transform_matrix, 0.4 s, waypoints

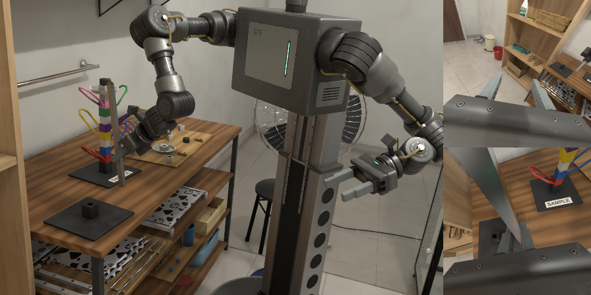R 521 -204 181, 35 -62 -70, -87 -49 0, 14. L 257 417 284, 91 -26 -33, -28 -96 0, 60. Base. Camera 1026 981 703, -57 -75 -35, -81 58 8
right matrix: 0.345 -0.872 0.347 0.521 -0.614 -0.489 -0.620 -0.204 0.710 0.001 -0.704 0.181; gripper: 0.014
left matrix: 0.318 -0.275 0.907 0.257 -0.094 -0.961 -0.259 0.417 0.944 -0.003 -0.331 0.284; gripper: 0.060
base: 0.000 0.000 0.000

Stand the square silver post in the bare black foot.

right matrix: 0.292 -0.867 0.403 0.625 -0.515 -0.498 -0.697 -0.179 0.806 -0.004 -0.592 0.163; gripper: 0.000
left matrix: 0.317 -0.275 0.907 0.257 -0.094 -0.961 -0.259 0.417 0.944 -0.003 -0.331 0.284
